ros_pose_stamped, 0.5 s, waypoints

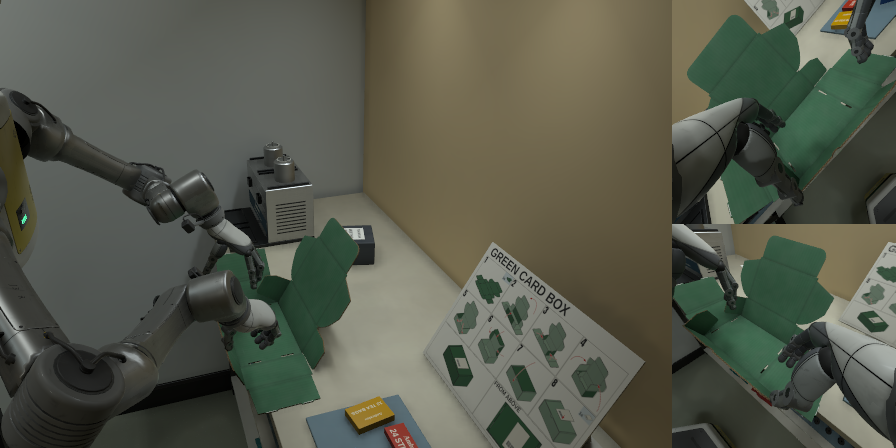R 495 -175 942, -23 36 -91, 94 31 -11, 47, tips 13 19 134, 25 82 136, 7 82 135, -11 83 132. L 505 48 957, -21 9 -97, -94 24 22, 101, tips 9 8 134, 25 -109 136, 7 -110 136, -12 -110 132. Base. Camera 376 -1119 1651, 29 85 -43, 95 -32 -1
right_pose: {position: {x: 0.4945, y: -0.1750, z: 0.9419}, orientation: {x: -0.581, y: -0.785, z: -0.078, w: 0.202}}
right_gripper: {position: 0.0467}
right_thumb: {thumb_x: 0.0134, thumb_y: 0.0194, thumb_z: 0.1343}
right_index: {index_x: 0.0249, index_y: 0.0823, index_z: 0.1356}
right_middle: {middle_x: 0.0065, middle_y: 0.0825, middle_z: 0.1354}
right_ring: {ring_x: -0.0111, ring_y: 0.0829, ring_z: 0.1316}
left_pose: {position: {x: 0.5045, y: 0.0478, z: 0.9574}, orientation: {x: 0.608, y: -0.785, z: -0.101, w: 0.053}}
left_gripper: {position: 0.1009}
left_thumb: {thumb_x: 0.0091, thumb_y: 0.0075, thumb_z: 0.1338}
left_index: {index_x: 0.0250, index_y: -0.1094, index_z: 0.1357}
left_middle: {middle_x: 0.0065, middle_y: -0.1096, middle_z: 0.1356}
left_ring: {ring_x: -0.0118, ring_y: -0.1097, ring_z: 0.1317}
base: {forward: 0.0000, left: 0.0000, turn_left: 0.000}

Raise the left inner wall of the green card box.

right_pose: {position: {x: 0.4815, y: -0.2135, z: 0.9058}, orientation: {x: -0.593, y: -0.715, z: -0.205, w: 0.309}}
right_gripper: {position: 0.0469}
right_thumb: {thumb_x: 0.0133, thumb_y: 0.0197, thumb_z: 0.1338}
right_index: {index_x: 0.0246, index_y: 0.0820, index_z: 0.1353}
right_middle: {middle_x: 0.0065, middle_y: 0.0827, middle_z: 0.1353}
right_ring: {ring_x: -0.0111, ring_y: 0.0828, ring_z: 0.1316}
left_pose: {position: {x: 0.4909, y: 0.0129, z: 0.8687}, orientation: {x: 0.630, y: -0.766, z: -0.100, w: 0.081}}
left_gripper: {position: 0.1008}
left_thumb: {thumb_x: 0.0092, thumb_y: 0.0072, thumb_z: 0.1340}
left_index: {index_x: 0.0249, index_y: -0.1089, index_z: 0.1357}
left_middle: {middle_x: 0.0065, middle_y: -0.1094, middle_z: 0.1356}
left_ring: {ring_x: -0.0117, ring_y: -0.1098, ring_z: 0.1317}
base: {forward: 0.0002, left: 0.0000, turn_left: 0.000}
